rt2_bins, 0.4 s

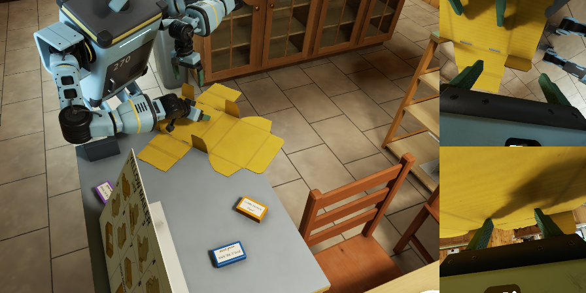R 479 -21 18, -3 72 -69, -100 -4 0, 80. L 378 53 99, 8 1 -100, -100 -5 -8, 108. Base. Camera 1179 -841 946, -41 56 -72, 81 58 -1

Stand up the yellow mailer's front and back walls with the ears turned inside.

0 128 128 128 128 128 128 70 132 130 107 128 128 129 6 128 128 128
